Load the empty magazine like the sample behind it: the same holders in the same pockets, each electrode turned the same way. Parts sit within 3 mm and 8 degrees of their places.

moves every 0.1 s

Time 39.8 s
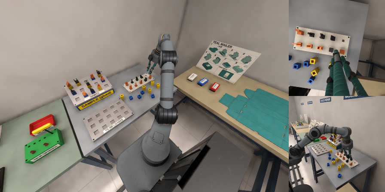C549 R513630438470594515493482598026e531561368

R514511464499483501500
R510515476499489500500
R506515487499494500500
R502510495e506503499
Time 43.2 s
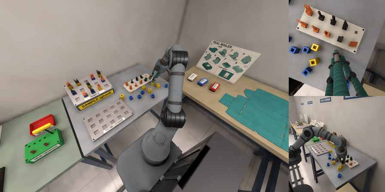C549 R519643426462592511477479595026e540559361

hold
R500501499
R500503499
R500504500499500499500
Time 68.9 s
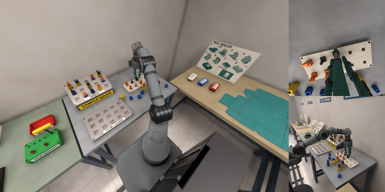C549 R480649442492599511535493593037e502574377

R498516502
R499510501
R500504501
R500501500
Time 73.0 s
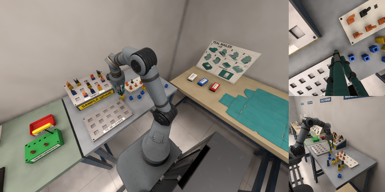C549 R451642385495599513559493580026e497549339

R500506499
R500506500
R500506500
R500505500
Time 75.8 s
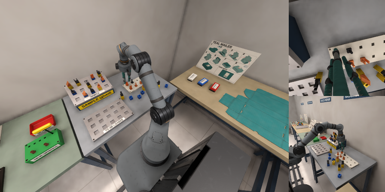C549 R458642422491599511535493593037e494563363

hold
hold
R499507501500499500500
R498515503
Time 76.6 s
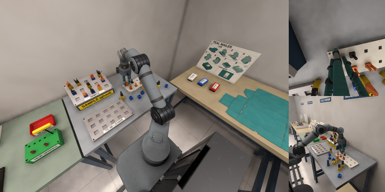C549 R457652423491599511534493594037e493566365

hold
R500501500
hold
R500500500500500500482
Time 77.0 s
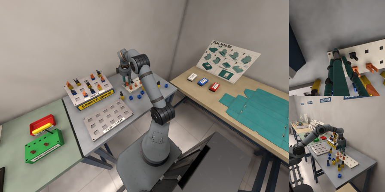C549 R457652423491599511534493594037e493567366

hold
hold
hold
hold
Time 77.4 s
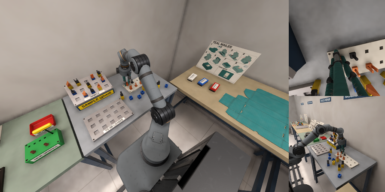C549 R457652423491599511534493594027e493567366

hold
hold
R500500500500500500490
R500499500
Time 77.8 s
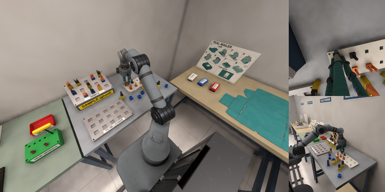C549 R457652423491599511534493594027e493567366

R500493500
R500485500
R501478499
R503472497
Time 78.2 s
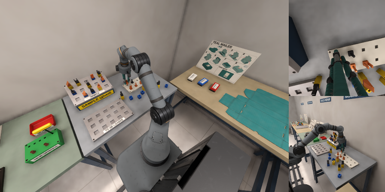C549 R457645423491599511534493594027e493565364

R508466491
R514463484
R522468473499501500500
R529478465499502500500
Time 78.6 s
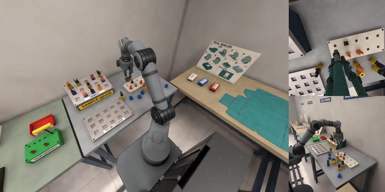C549 R465631414491599512535492593027e499555356

R534488461499502500500
R536496458
R536504458498502499500
R534510459
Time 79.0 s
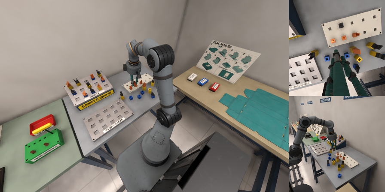C549 R480630396491599512538492592027e514545340

R528517466499501500500e526494475
R521521475499501500500
R512521486
R504517495
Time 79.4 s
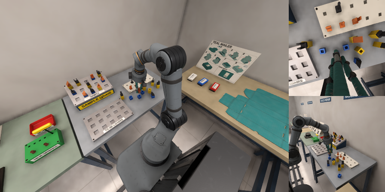C549 R487639387491599512539493592027e522543332

R501509499
R501502499
hold
hold
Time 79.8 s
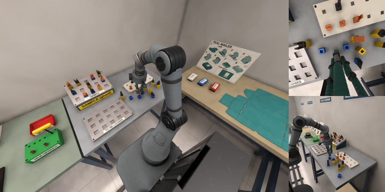C549 R488640387491599511539493592027e522544332

R500506499500501500500
R500512499500502501500
R501513499
R501510499
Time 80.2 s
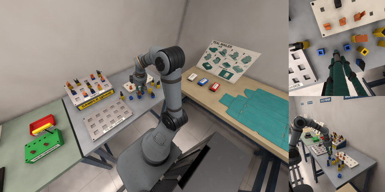C549 R488645386491599511540493591027e522544333

R500507500
R500506500
R500506500
R500505500
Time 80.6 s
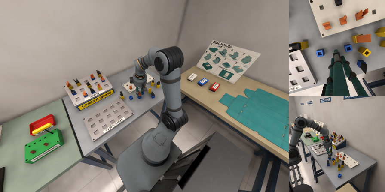C549 R488648386491599511540493591027e521545334

R500505500
R500505500
hold
hold
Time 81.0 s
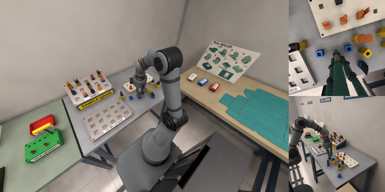C549 R488649387491599512540493591027e521545335

R500502500500500500510
hold
hold
R500500500
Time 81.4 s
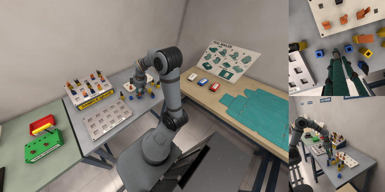C549 R488650386491599512540493591037e521545335

R500498499
R500490500
R500480501
R498471504
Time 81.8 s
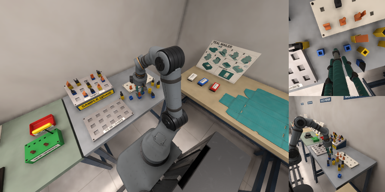C549 R488644387491599512540493591037e522544333

R495466510
R490469525500499499500
R484476539500498499500
R479486550
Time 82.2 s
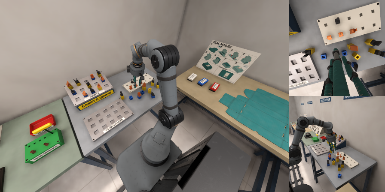C549 R483631399491599511539493592037e518545338

R476494556500498500500
R475501559500497500500
R476508557501498499500
R480517548501498499500
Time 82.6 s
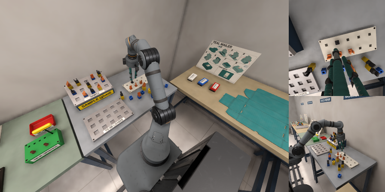C549 R473632423491599509536494593037e504556359

R484523538
R491523524
R496519511
R499510503
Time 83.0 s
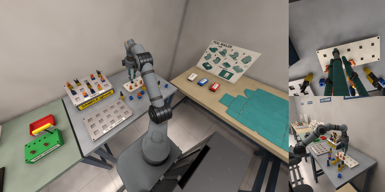C549 R469641432491599510535494594037e498566370

R500503501
hold
hold
R499508501e502505501
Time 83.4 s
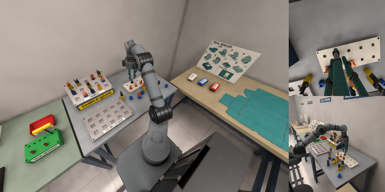C549 R469642432491599511535493593037e498566369

R499516502501499500500e503508502
R498521502
R498521502
R498517502
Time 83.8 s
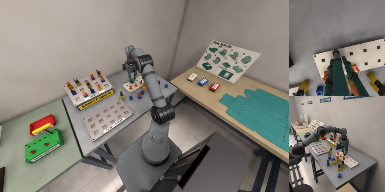C549 R469651433491599511534493594037e498569371

R499510502500500500482
R500505500
hold
hold
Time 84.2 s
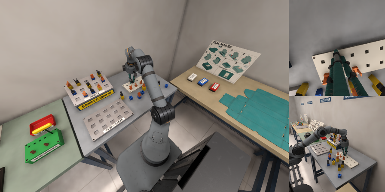C549 R469653433491599511534492594027e498571371

hold
R500500501
hold
R500500501500500500490
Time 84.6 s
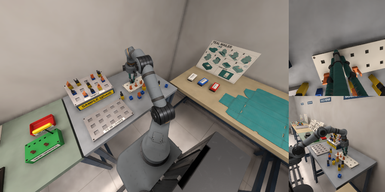C549 R469653433491599511534493594026e498571372

R500498501
R500492501
R500483500
R500474497
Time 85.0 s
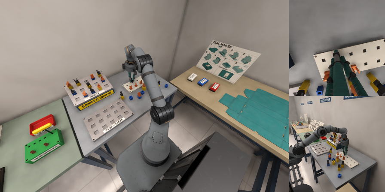C549 R469648433491599511534493594026e498569371

R501468490500501500500
R501466477500502500500
R501468463
R502477449499503500500
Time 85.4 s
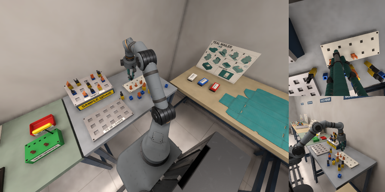C549 R469634421491599513536491593026e501559361

R502487440498504500500
R503497436498504500500
R503504437498504500500
R502511443498503500500
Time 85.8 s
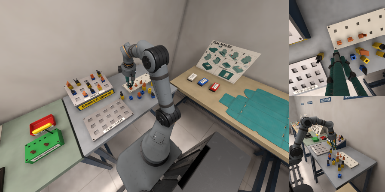C549 R470633395491599513542491590026e509547341

R502516454498502500500
R501519471
R500518486e502505498
R500511495e500505502
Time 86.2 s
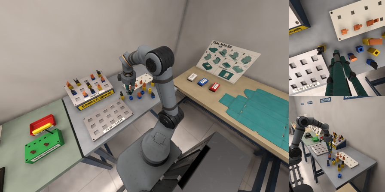C549 R470640383492599512543492590026e513545334

hold
hold
R500500500
R500501501
R499507501500501499500
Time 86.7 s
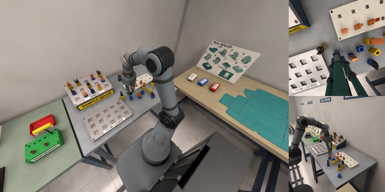C549 R470641383492599512543493590026e513545334

R499512501
R499513501
R500511501
R501508500
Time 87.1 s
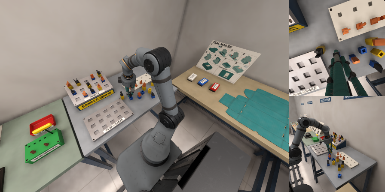C549 R470646384493599512544492590026e511547336

R500506500
R499506500
R500506499
R500506499
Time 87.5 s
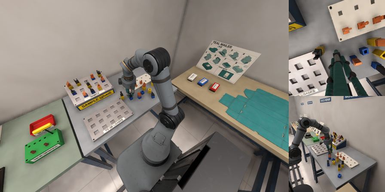C549 R470649384493599512544492590026e510547337

R500505500
hold
hold
R500501500500500500511
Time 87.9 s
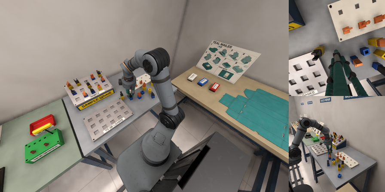C549 R470650384493599512544493590026e510548337

hold
hold
hold
R500498500
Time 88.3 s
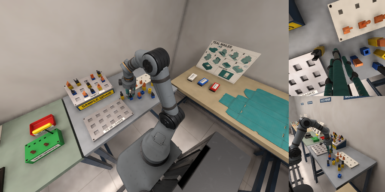C549 R470650384493599512544493590037e510548337

R500491500
R500482501
R500472502
R500467506500499500500
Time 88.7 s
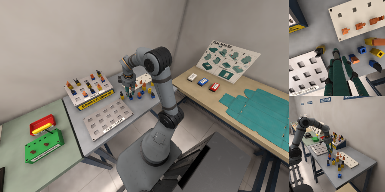C549 R470643384493599512544493590037e511546335

R499472516500498500500
R498480527500497500500
R497491540500496499500
R498501547500495499500
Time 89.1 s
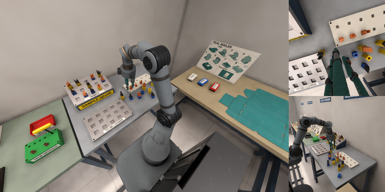C549 R469633395492599511540493591037e509547341

R498511543500496500500
R498518533501497500500
R499519519501498500500
R499517508
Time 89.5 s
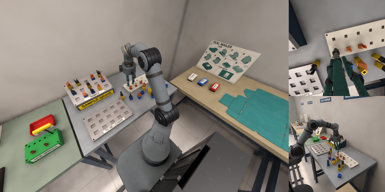C549 R468639409492599510535494593037e504554352

R500510503
hold
R500500500
hold
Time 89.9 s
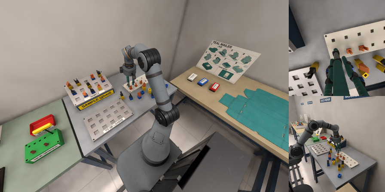C549 R468642410492599511535493593037e504554353

R500501500
R499507501
R498515501
R498520502
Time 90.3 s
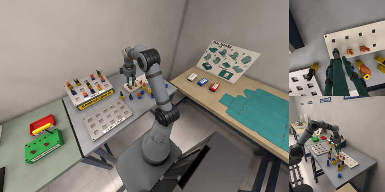C549 R468645410492599511535493593037e503555354

R498521502501499501500
R498516502501499501500e501509503
R499510500
R500504501
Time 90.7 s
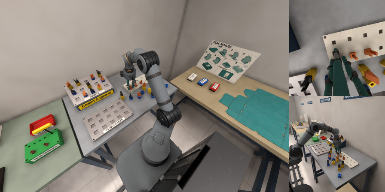C549 R467652411491599511534492594037e503558356

hold
hold
R500500500500500500482
hold
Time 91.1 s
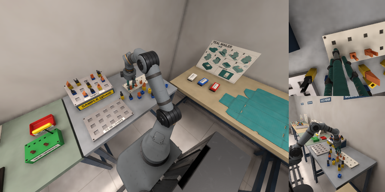C549 R467653411491599511534493594035e503559356

hold
hold
hold
hold
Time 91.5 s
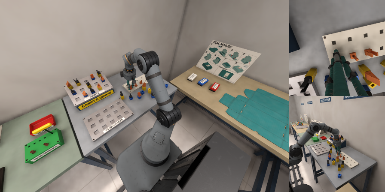C549 R467653411491599511534492594027e503559356

hold
R500500500500500500490
R500499500
R500493500
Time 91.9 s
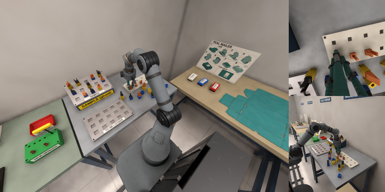C549 R467652411491599511534493594026e503559356

R501486500
R503481499
R506478497
R514478493
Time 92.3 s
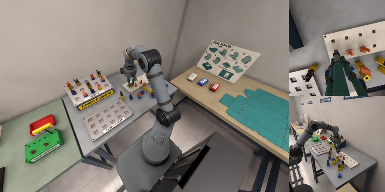C549 R469644410491599512534492594026e505555353

R524481489
R535487485
R542494483
R540499484499499500500
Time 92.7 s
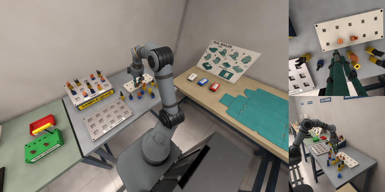C549 R485639404490599512534492594026e515549345

R533501486
R524503490
R515504493
R507503497
